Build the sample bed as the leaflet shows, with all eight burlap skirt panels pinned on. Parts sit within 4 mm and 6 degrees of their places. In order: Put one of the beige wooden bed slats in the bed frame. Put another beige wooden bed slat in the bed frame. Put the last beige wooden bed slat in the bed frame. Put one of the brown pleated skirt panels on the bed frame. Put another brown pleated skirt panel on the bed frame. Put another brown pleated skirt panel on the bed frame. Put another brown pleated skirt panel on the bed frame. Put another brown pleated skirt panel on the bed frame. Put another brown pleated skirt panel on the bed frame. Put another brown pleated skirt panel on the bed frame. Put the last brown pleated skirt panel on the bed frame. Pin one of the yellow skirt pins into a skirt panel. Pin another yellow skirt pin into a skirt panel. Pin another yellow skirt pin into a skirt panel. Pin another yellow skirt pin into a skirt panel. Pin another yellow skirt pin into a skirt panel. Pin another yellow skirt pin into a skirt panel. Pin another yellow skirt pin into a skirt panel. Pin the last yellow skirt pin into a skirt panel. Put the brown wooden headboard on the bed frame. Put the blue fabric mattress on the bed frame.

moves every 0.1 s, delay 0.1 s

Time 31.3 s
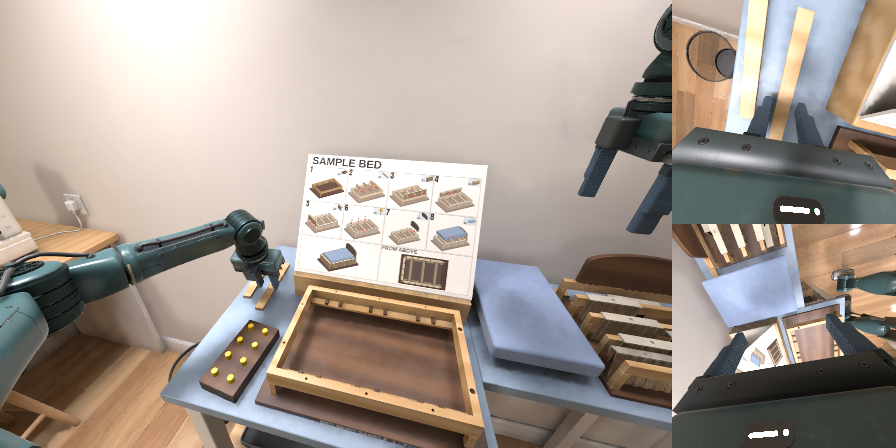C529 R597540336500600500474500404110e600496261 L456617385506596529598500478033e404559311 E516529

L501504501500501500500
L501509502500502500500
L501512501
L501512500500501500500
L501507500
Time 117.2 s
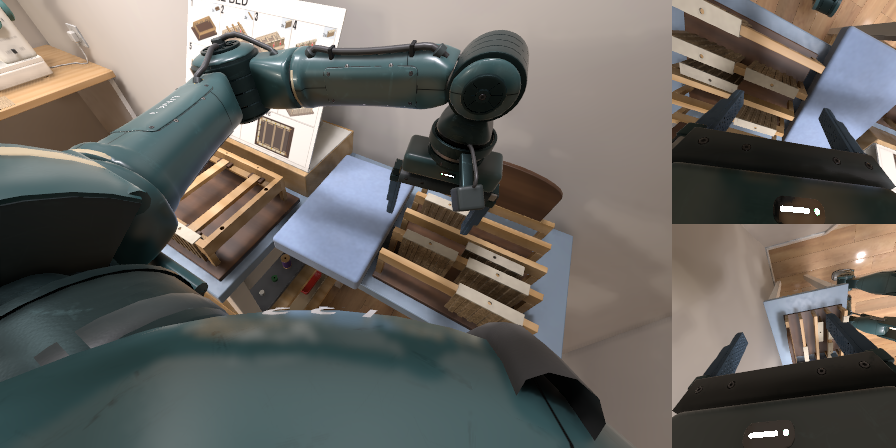C552 R623531310500600500448500414110e605488238 L539580318502600506410499543106e466539343 E531552

L552501483500512499500
L551502484500509499500
L544507486
L532514489500502499500
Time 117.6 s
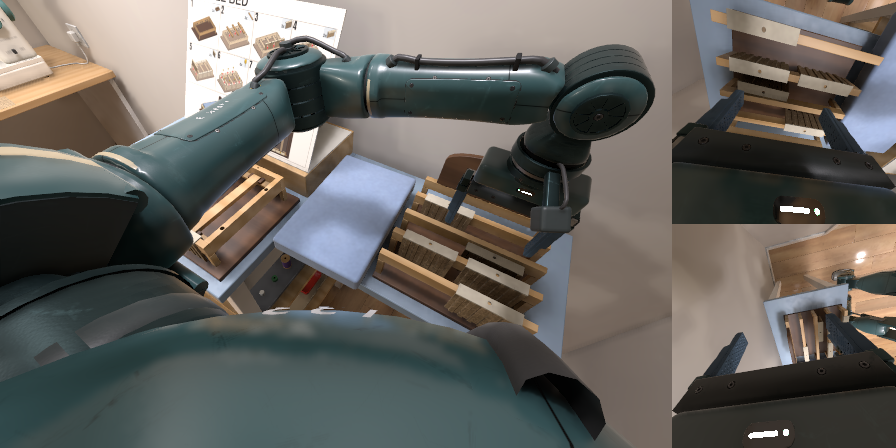C551 R623531310500600500448500414110e605488238 L561581311503600506418499557106e487538336 E531552

L517521495
L507523499
L501515501
hold
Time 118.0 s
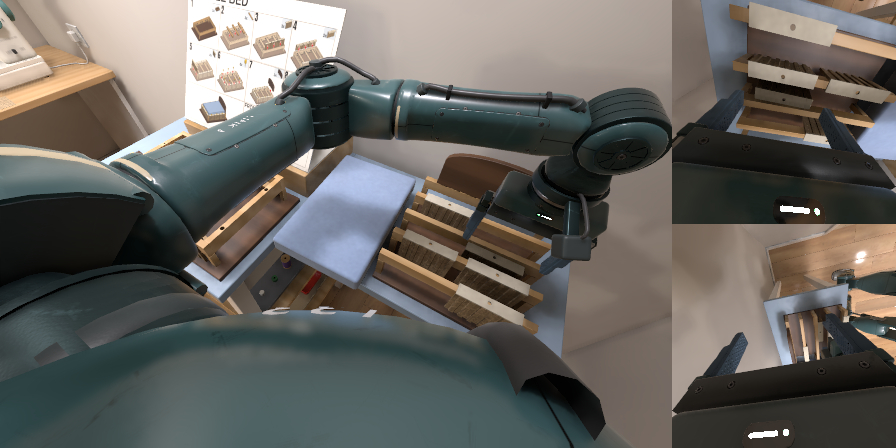C552 R623531310500600500448500414110e605488238 L567589309504600506418499558106e495541332 E531552

hold
hold
hold
L500507502
L500514503
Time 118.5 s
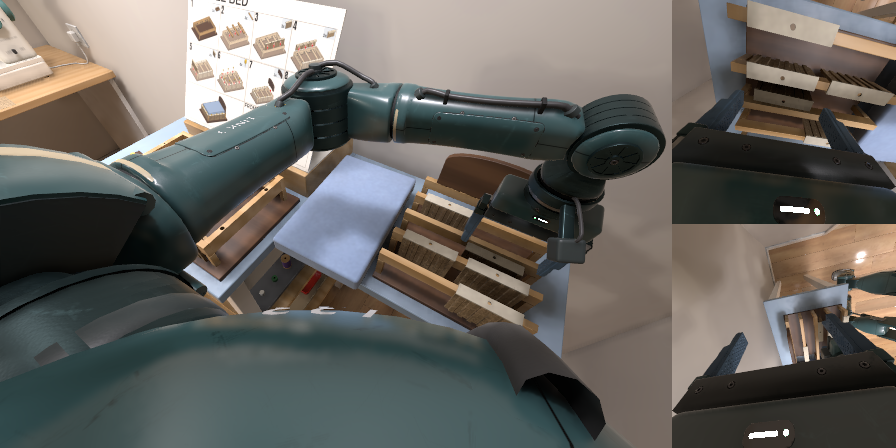C552 R623531310500600500448500414110e605488238 L567590309504600506418500558106e494542332 E531552

L500519502
L501517501
L501510500
L500503500
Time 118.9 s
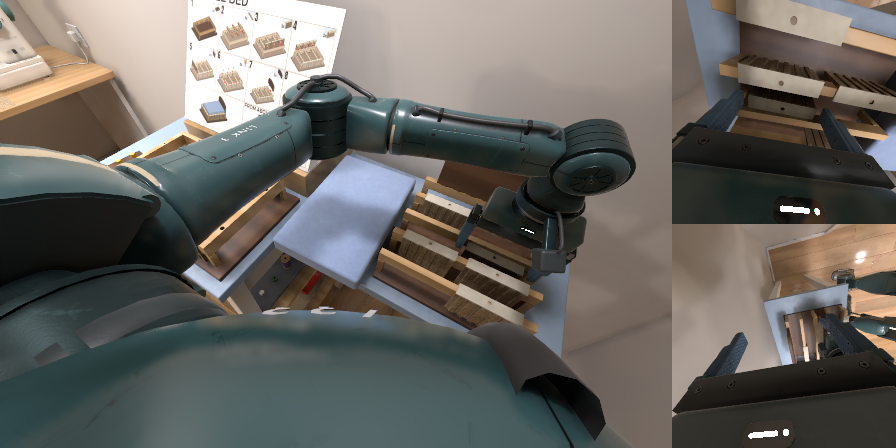C552 R623531310500600500448500414110e605488238 L567597310504600506418500558106e494546332 E531552

hold
hold
L500500500500500501460
L500500500500500501460
L500500500500500500460
